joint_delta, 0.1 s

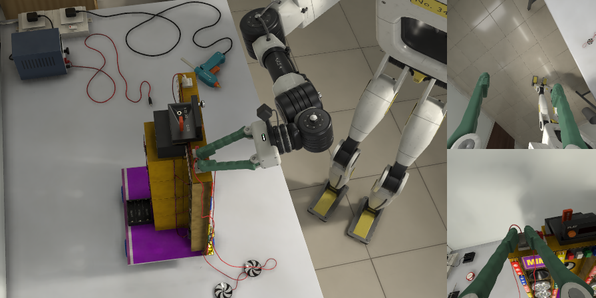R joints 101 17 -69 73 -7 -104 -91, 825 -299 537, 63 -72 -28, -76 -65 -3, 12. L joints 160 -1 144 49 -82 115 72, 567 477 713, 4 0 -100, 0 -100 0, 124. Torso joints 515. Camera 1373 30 1580, -48 -25 -84, -53 85 5

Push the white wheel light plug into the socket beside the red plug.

R502502489500500501506488
